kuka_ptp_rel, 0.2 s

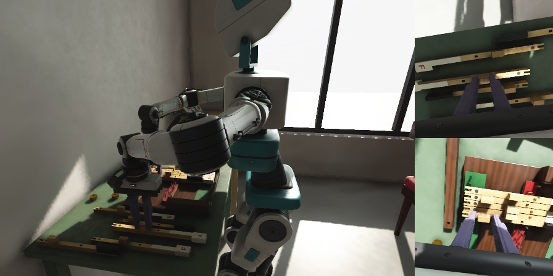R joints 80 -2 -88 75 -100 90 -14, 441 77 60, 0 0 -100, -100 -2 0, 36. L joints 108 79 -125 121 -96 73 -47, 354 365 45, 0 0 -100, 100 2 0, 25. Torso joints 355. Base. Camera 47 871 525, 19 -92 -34, -98 -20 -1

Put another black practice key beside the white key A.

R: PTP_REL {A1 1.19, A2 0.73, A3 0.90, A4 1.21, A5 0.97, A6 1.20, A7 0.33}
L: PTP_REL {A1 3.17, A2 -0.03, A3 3.66, A4 1.74, A5 3.74, A6 5.57, A7 1.10}
L: GRIP(14.9)
